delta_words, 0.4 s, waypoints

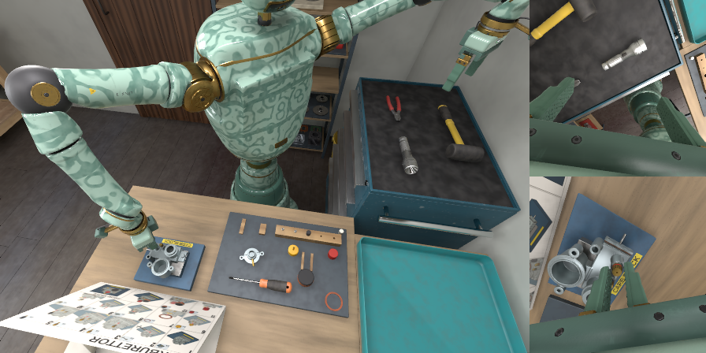R -354 752 310, 0 100 1, -53 -1 85, 18. L 534 390 631, 0 100 0, -80 0 -61, 110. Base. Camera 867, 0 80 60, 100 0 0

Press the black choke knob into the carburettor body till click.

R up 34 L right 0 B500500500
